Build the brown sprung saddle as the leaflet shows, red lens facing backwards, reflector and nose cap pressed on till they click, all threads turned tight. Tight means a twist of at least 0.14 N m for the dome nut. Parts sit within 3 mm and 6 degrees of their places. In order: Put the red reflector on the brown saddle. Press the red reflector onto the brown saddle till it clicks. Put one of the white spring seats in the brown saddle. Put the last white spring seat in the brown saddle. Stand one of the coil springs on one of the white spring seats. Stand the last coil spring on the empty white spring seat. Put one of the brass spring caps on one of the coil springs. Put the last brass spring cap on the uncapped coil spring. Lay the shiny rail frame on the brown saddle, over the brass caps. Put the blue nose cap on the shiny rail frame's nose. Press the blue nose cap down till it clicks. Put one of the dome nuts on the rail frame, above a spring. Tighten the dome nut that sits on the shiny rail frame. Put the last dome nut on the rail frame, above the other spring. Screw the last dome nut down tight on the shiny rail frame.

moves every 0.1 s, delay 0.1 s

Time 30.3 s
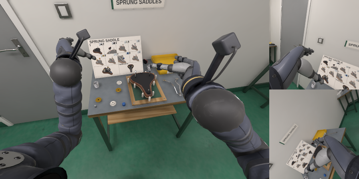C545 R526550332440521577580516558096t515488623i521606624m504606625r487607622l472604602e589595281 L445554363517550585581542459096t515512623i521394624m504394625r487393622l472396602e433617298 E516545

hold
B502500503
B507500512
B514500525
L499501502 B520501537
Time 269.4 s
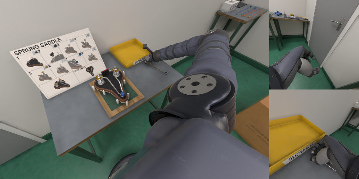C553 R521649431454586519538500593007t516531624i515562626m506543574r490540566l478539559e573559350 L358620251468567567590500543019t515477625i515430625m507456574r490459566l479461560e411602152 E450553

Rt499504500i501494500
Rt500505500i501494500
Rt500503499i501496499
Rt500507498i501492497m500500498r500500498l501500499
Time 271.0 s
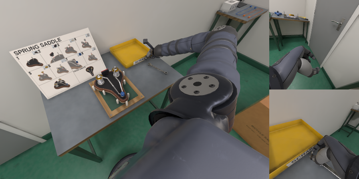C554 R521641431454587519538500593003t516532624i516557625m506544567r490541560l479541554e577555348 L358620251468567567590500543019t515477625i515430625m507456574r490459566l479461560e411602152 E450553

R496495485500498500500
R492491470500497500500
R489489459500497500500
R486487454500496500500
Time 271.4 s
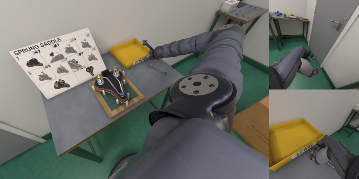C554 R518638420453587518535500594003t516532624i516557625m506544567r490541560l479541554e582552344 L358620251468567567590500543019t515477625i515430625m507456574r490459566l479461560e411602152 E450553

R483486453500495500500t501507498r500501499
R480487454499495500500t501508498i501494498m500501498l500500499
R476487456499495500500t501509497i501492497r500501498l500501498
R472486459499495500500t501510497i501491497m500500497r500501498
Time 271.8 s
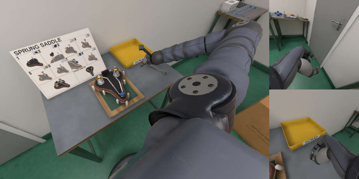C554 R510632400452587514528500596002t516533624i516557625m506545566r490542559l478541553e587548340 L358620251468567567590500543019t515477625i515430625m507456574r490459566l479461560e411602152 E450553

R467485462500495500500t501511497i501490497m500500497r500501498l500501498
R464485465500495500500t501511497r499501498
R462485468499494500500t501509497i502491497
R460485471499494500500t500505499i501494498
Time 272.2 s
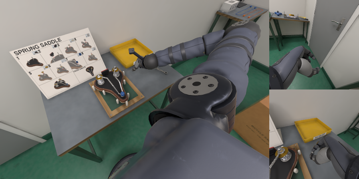C553 R495625384452587510521500598002t516534624i516557626m506545563r490543556l478542551e584550342 L358620251468567567590500543019t515477625i515430625m507456574r490459566l479461560e411602152 E450553

R457485474500495500500t500504499i501495498m500500501r500500501l501499501
R455485478500495500500m500500502r500499502l501499502
R453486483499495500500m500500503e467512520
R452486487500495500500r500500502
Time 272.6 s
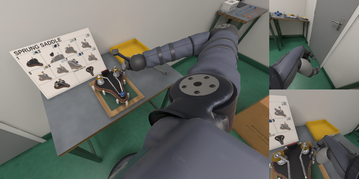C554 R475619374451587506513501599003t516533624i516557625m506544565r490542558l479541553e573556350 L358620251468567567590500543019t515477625i515430625m507456574r490459566l479461560e411602152 E450553

R451486491500496500500
R451488493500496500500
R456492494500496500500
R463497495500497500500
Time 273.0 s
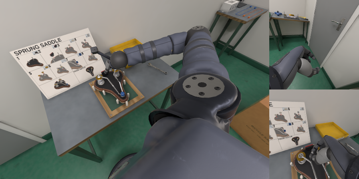C554 R455614371451587503507500600003t516533624i516557625m506545566r490542559l479541553e555560357 L358620251468567567590500543019t515477625i515430625m507456574r490459566l479461560e411602152 E450553

R475505495e474505506
R487511494500499500500
R495508496
R499503499
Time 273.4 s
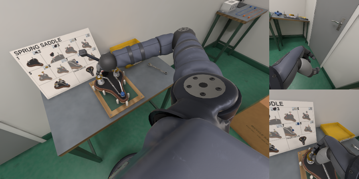C554 R447617369452587502505500600003t516533624i516557625m506545566r490542559l479541553e547563358 L358620251468567567590500543019t515477625i515430625m507456574r490459566l479461560e411602152 E450553

hold
hold
R500502500
R499504500
R499505500499500500500
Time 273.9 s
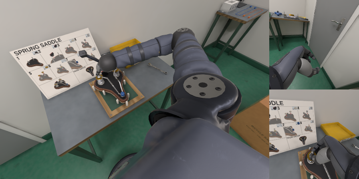C554 R447618369451587502505500600003t516533624i516557625m506545566r490542559l479541553e547563358 L358620251468567567590500543019t515477625i515430625m507456574r490459566l479461560e411602152 E450553

R499505500
R500505500
R500505500
R500503500
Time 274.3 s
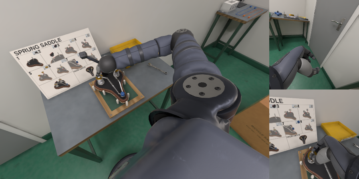C554 R447620369451587501505501600003t516533624i516557625m506545566r490542559l479541553e547564358 L358620251468567567590500543019t515477625i515430625m507456574r490459566l479461560e411602152 E450553

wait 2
Rt501503499i500498499
Rt500499500i500499500
Rt500498500i500501500
Rt500497500i500502500
Rt500496500i500504500
Rt500498500
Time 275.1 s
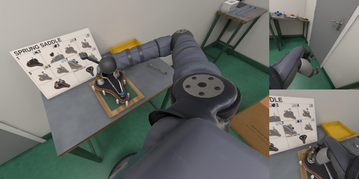C554 R447621369451587501505501600006t516531624i516559625m506545566r490542559l479541553e547564358 L358620251468567567590500543019t515477625i515430625m507456574r490459566l479461560e411602152 E450553

R500500500i499504500m500500502r500499501l500499501
Rr500498503
R500500500500500496500m500500502r500499505l500500502
R498499500500500489500m500500502r500499505l500500502
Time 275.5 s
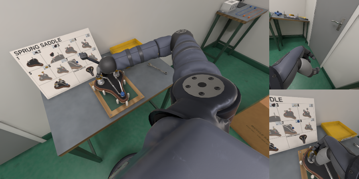C554 R447621369452588501505501600010t516529624i515563625m507545568r490541561l478540554e546564358 L358620251468567567590500543019t515477625i515430625m507456574r490459566l479461560e411602152 E450553

R497499500500500484500m500500502r500500502
R496499499499500482500m500500502r500500502l500500502
R497499499499500482500m500500502
R497499500500500483500m500500502l500500502
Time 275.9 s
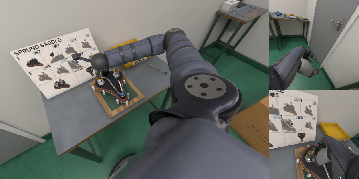C554 R447621369473596501505501600010t516529624i515564625m507544570r490540565l478540557e535563360 L358620251468567567590500543019t515477625i515430625m507456574r490459566l479461560e411602152 E450553

R497499500500500483500m500500502e471493501
R497499499499500484500
R498499499499500488500m500500502l501500501
hold
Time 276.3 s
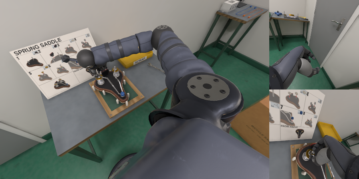C554 R446620368497600500506500600010t516529624i515564625m507544572r490540566l478540558e524561360 L358620251468567567590500543019t515477625i515430625m507456574r490459566l479461560e411602152 E450553

hold
Rm499499501l500499501
hold
hold
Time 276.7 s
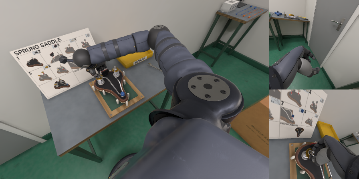C554 R446620368500600500505500600010t516529624i515564625m506544574r490540566l479539559e523561360 L358620251468567567590500543019t515477625i515430625m507456574r490459566l479461560e411602152 E450553

hold
R499501500
hold
hold
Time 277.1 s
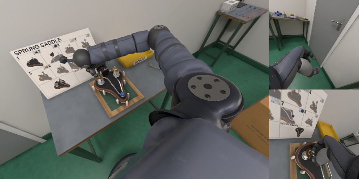C554 R446621368500600500505500600009t516529624i515564625m506543574r490540566l478539559e523561360 L358620251468567567590500543019t515477625i515430625m507456574r490459566l479461560e411602152 E450553

hold
R500500500t499504500i500495500
hold
Rt500504500i501495500
Rt500504500i500498500
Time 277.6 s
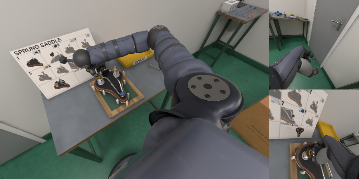C554 R446621368500600500505500600004t515532624i515560626m506543574r490540566l478539559e523561360 L358620251468567567590500543019t515477625i515430625m507456574r490459566l479461560e411602152 E450553

Rt500504500i500499500
Rt500502500
Rt500503499i501494498m500500499
Rt501506498i502489497m500500497r500500497l501501498
Rt501508497i502488496
Rt501509497i502488496m501500497r500500497l501501497
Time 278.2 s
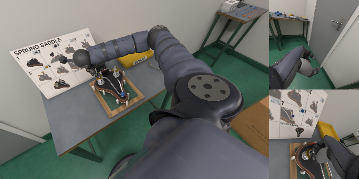C554 R446621368500600500505500600001t515535624i516558626m506543572r490540564l479540558e523561360 L358620251468567567590500543019t515477625i515430625m507456574r490459566l479461560e411602152 E450553

Rm501500497r500500497
Rm500500497l500500498
Rm500500497r500500497l500500498
hold
Rm500500497r500501497l500501498
hold
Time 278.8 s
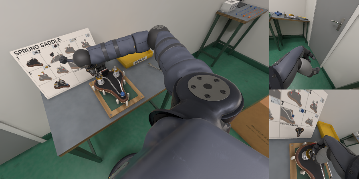C554 R446621368500600500505500600001t515535624i516558626m507544567r490541559l478541554e523561360 L358620251468567567590500543019t515477625i515430625m507456574r490459566l479461560e411602152 E450553

Rm500500497r500501497l500501498
hold
Rm500501498r500501498l500501498
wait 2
Rt501505498i501495498m500499502r500499501l500499501
Rt500496500i500504500m500499503r500499503l500499502
Rt498495500i501504500m500499503l500499503
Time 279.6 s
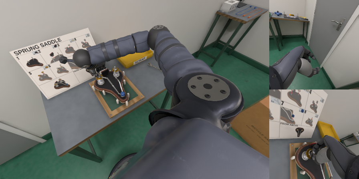C554 R446621368500600500505500600001t515535624i516559625m507544565r490541557l478542552e523561360 L358620251468567567590500543019t515477625i515430625m507456574r490459566l479461560e411602152 E450553

Rt495497500i505502500m500500503r500500503
Rt491501500i509499500l501500502
Rt490505500i510496500m500500502r500500502
Rt493507500i506494500l501500501
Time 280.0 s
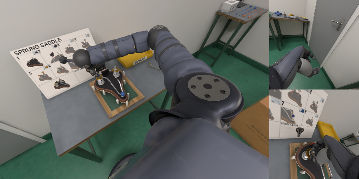C553 R446621368500600500505500600005t508532624i523561626m507544568r490541560l478541555e523561360 L358620251468567567590500543019t515477625i515430625m507456574r490459566l479461560e411602152 E450553

Rt500508500i501493499m500500502l500500501
Rt506510499i496490498r500500501
Rt509510498i494489497l500500501
Rt510507499i496494498
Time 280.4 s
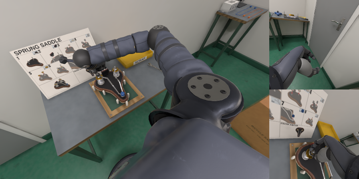C553 R446621368500600500505500600000t505539624i525553625m507544570r490541561l478541556e523561360 L358620252468567567590500543019t515477625i515430625m507456574r490459566l479461560e411602152 E450553

Rr500499501
Rt510507498i497494497
Rt510508498m500500501
Rt510509497i496493497l500500501
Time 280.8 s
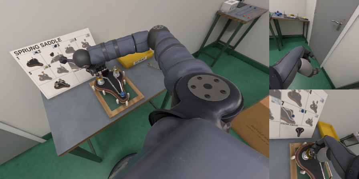C553 R446621368500600500505500600000t508537624i523555626m507544570r490540563l478541556e523561360 L358620251468567567590500543019t515477625i515430625m507456574r490459566l479461560e411602152 E450553

Ri496492496
Rt509510496
Rt508511496i498490496
hold
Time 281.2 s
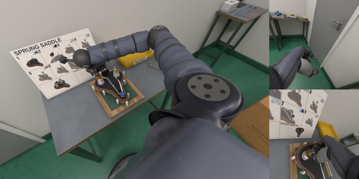C554 R446621368500600500505500600000t513535624i518558626m507544571r490540563l478541557e524561360 L358620251468567567590500543019t515477625i515430625m507456574r490459566l479461560e411602152 E450553

Rt502499500i498501500
Rt501496500i499504500
Rt500495500i499504500
Rt497497500i503502500
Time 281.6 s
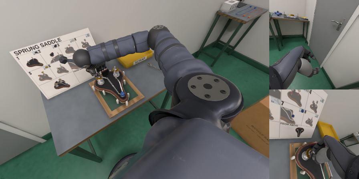C554 R446621368500600500505500600004t516533624i516561626m507544571r490540563l478541557e524561360 L358620251468567567590500543019t515477625i515430625m507456574r490459566l479461560e411602152 E450553

R500500500t492500500i508500500
Rt489504500i511496500
Rt489506500i509495500
Rt496507499i503493499
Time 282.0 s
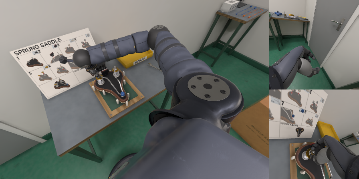C554 R446621368500600500505500600004t507533625i525560626m507544571r490540563l478541557e523561360 L358620251468567567590500543019t515477625i515430625m507456574r490459566l479461560e411602152 E450553

Rt504509499i498491498
Rt509511498i494489497
Rt510507499i495493498
Rt510506499
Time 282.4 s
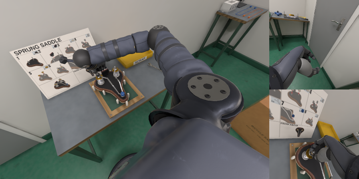C553 R446621368500600500505500600000t506539624i524553625m507544571r490540563l478541557e523561360 L358620251468567567590500543019t515477625i515430625m507456574r490459566l479461560e411602152 E450553

hold
Rt509508498i497494497
Rt510509497i497493497
Ri497492496
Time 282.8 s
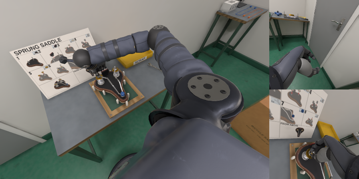C554 R446621368500600500505500600000t508537625i522556626m507544571r490540563l478541557e523561360 L358620251468567567590500543019t515477625i515430625m507456574r490459566l479461560e411602152 E450553

Rt509510496i497491496
Rt509511496i497490496
hold
Rt504500500i498500500
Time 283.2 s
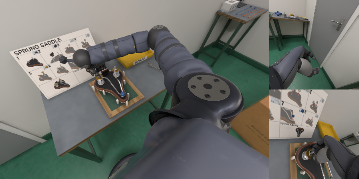C554 R446621368500600500505500600001t513535624i517558626m507544571r490540563l478541557e523561360 L358620251468567567590500543019t515477625i515430625m507456574r490459566l479461560e411602152 E450553

Rt502497500i499503500
Rt501495500i499504500
Rt499496499i502503499
Rt494499500i506501500
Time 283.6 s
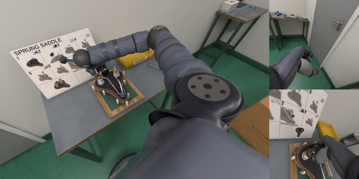C554 R446621368500600500505500600006t516532624i515561626m507544571r490540563l478541557e523561360 L358620251468567567590500543019t515477625i515430625m507456574r490459566l479461560e411602152 E450553

Rt489503500i510498500
Rt488506500i510495500
Rt493507500i506494500
Rt501508499i500492499
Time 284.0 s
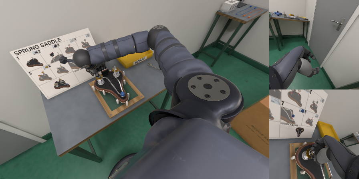C554 R446621368500600500505500600002t504534624i527559626m507544571r490540563l478541557e523561360 L358620251468567567590500543019t515477625i515430625m507456574r490459566l479461560e411602152 E450553

Rt508510498i496490497
Rt510510498i495489497
Rt510506499i496494498
hold
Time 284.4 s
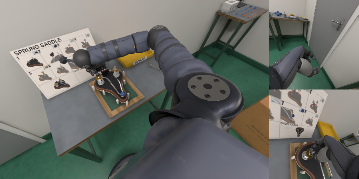C553 R446621368500600500505500600000t506539624i525553625m507544571r490540563l478541557e523561360 L358620251468567567590500543019t515477625i515430625m507456574r490459566l479461560e411602152 E450553

Rt510507498
Ri497493497
Rt510509497i496493497
hold
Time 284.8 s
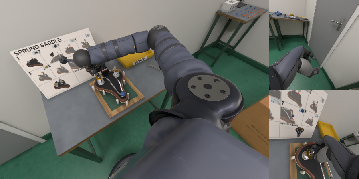C554 R446621368500600500505500600000t508537624i522555626m507544571r490540563l478541557e523561360 L358620251468567567590500543019t515477625i515430625m507456574r490459566l479461560e411602152 E450553

Rt510510496i496491496
hold
hold
Rt503498500i499502500
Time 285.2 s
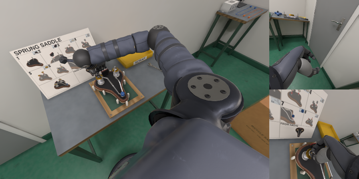C554 R446621368500600500505500600001t514535624i516558626m507544571r490540563l478541557e523561360 L358620251468567567590500543019t515477625i515430625m507456574r490459566l479461560e411602152 E450553

Rt502496500i499505500
Rt501496500i500504500
Rt496497500i504502500
Rt491501500i509499500
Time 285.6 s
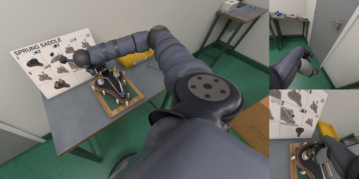C553 R446621368500600500505500600006t516531624i516562626m507544571r490540563l478541557e523561360 L358620251468567567590500543019t515477625i515430625m507456574r490459566l479461560e411602152 E450553

Rt488505500i511496500
Rt491507500i508494500
Rt498507500i502493499
Rt505509499i496490498
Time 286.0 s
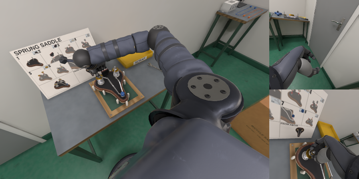C554 R446621368500600500505500600000t504536624i528558626m507544571r490540563l478541557e523561360 L358620251468567567590500543019t515477625i515430625m507456574r490459566l479461560e411602152 E450553

Rt509510498i494489496
Rt510507499i496493498
hold
Rt510506498i497494497
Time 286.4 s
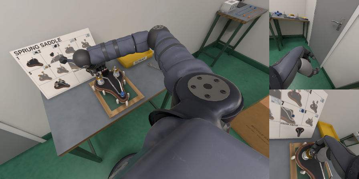C554 R446621368500600500505500600000t506538624i524553625m507544571r490540563l478541557e523561360 L358620251468567567590500543019t515477625i515430625m507456574r490459566l479461560e411602152 E450553

Rt510507498
Rt510508497i496493496
Ri496492497
Rt509510496
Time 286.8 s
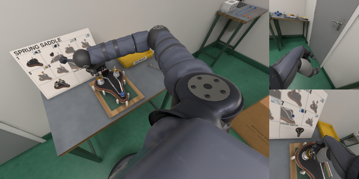C554 R446621368500600500505500600000t510536624i521556625m507544571r490540563l478541557e523561360 L358620251468567567590500543019t515477625i515430625m507456574r490459566l479461560e411602152 E450553

Ri497490496
Rt508511496i499489496
Rt503499500i498501500
Rt502497500i499503500
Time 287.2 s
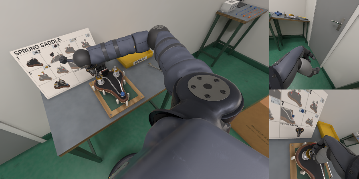C554 R446621368500600500505500600001t515535624i516558626m507544571r490540563l478541557e523561360 L358620251468567567590500543019t515477625i515430625m507456574r490459566l479461560e411602152 E450553

Rt501496500i500505500
Rt498497500i502503500
Rt493499500i507500500
Rt488503500i510497500
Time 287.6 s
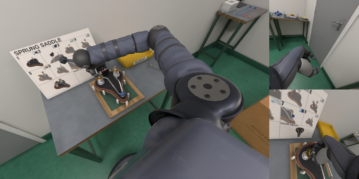C554 R446621368500600500505500600007t515531624i517563626m507544571r490540563l478541557e523561360 L358620251468567567590500543019t515477625i515430625m507456574r490459566l479461560e411602152 E450553

Rt489506500i510494500
Rt495507499i505494499
Rt503509499i499491498
Rt508510499i495489497
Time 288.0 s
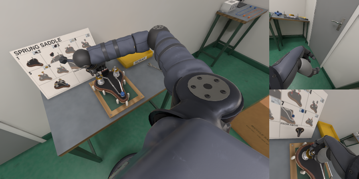C554 R446621368500600500505500600000t504537624i527556626m507544571r490540563l478541557e523561360 L358620251468567567590500543019t515477625i515430625m507456574r490459566l479461560e411602152 E450553

Rt509510498i495490497
Rt509506499i496494498
Rt510506499
Rt510506498i496494497
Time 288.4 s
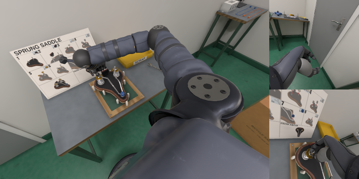C553 R446621368500600500505500600000t506538624i524553625m507544571r490540563l478541557e523561360 L358620251468567567590500543019t515477625i515430625m507456574r490459566l479461560e411602152 E450553

Rt510508498
Rt510509497i496493497
Rt510510496
Ri497491496
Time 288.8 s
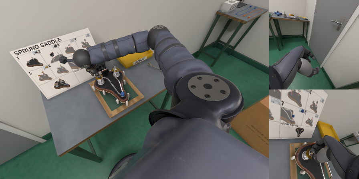C554 R446621368500600500505500600000t510536625i520557626m507544571r490540563l478541557e523561360 L358620251468567567590500543019t515477625i515430625m507456574r490459566l479461560e411602152 E450553

Rt508511496
hold
Rt502498500i499502500
Rt501495500i499505500
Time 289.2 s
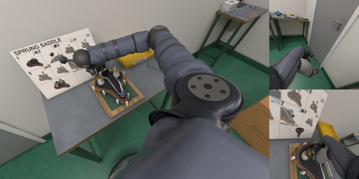C554 R446621368500600500505500600001t515535624i516558626m507544571r490540563l478541557e523561360 L358620251468567567590500543019t515477625i515430625m507456574r490459566l479461560e411602152 E450553

Rt500495500i501504500
R500500500t495498500i505502500
Rt490502500i509498500
Rt488505500i510495500
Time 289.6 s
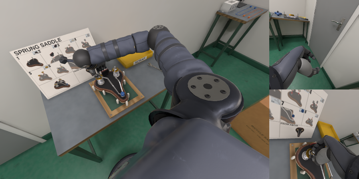C554 R446621368500600500505500600007t513531624i519563626m507544571r490540563l478541557e523561360 L358620251468567567590500543019t515477625i515430625m507456574r490459566l479461560e411602152 E450553

Rt492507500i507494500
Rt500508499i501493499
Rt507510499i496490498
Rt509511498i494489496
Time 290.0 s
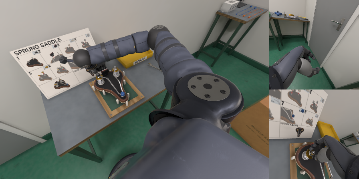C554 R446621368500600500505500600000t504538624i527555625m507544571r490540563l478541557e523561360 L358620251468567567590500543019t515477625i515430625m507456574r490459566l479461560e411602152 E450553

Rt510506499i496493498
Ri497494498
R500500500t510507498
Rt510508498i497493497
